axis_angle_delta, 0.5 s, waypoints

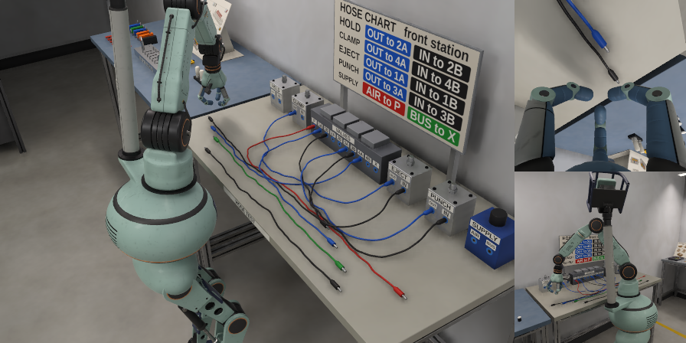R 305 397 82, 4 14 -99, -34 93 12, 24, tips 0 -20 132, 17 10 133, -17 10 132. Base. Camera -400 -1325 1004, 37 74 -56, 87 -48 -7

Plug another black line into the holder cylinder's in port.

position: -1.8 3.0 0.0; rotation: -0.11 0.03 0.99 8.0; gripper: 2.4; thumb: 0.0 0.0 0.0; index: 0.1 0.1 0.0; middle: 0.0 0.0 0.0
base: 0.0 0.0 0.0
